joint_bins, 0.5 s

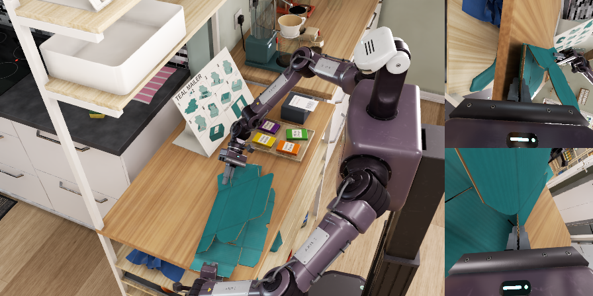R joints 77 42 -126 75 -2 36 -2, 536 -119 44, 9 79 -61, 56 47 69, 2. L joints 49 53 -86 62 -39 52 104, 483 234 17, 7 -87 -49, -1 -49 87, 2. Torso joints 874. Base. Camera 176 1000 1374, 22 -68 -70, -96 -27 -5

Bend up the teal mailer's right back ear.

118 122 143 107 115 154 154 40 128 127 128 127 128 128 128 1 129 128 128 128
